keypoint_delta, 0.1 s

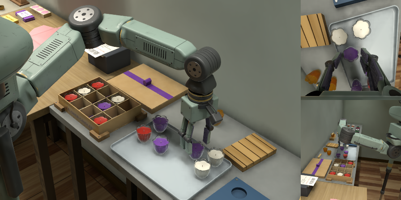R 129 814 962, 0 100 0, -87 0 -49, 54. Base. Camera 877, 0 58 82, 100 0 0

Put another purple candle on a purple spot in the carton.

R500505500 B500500500
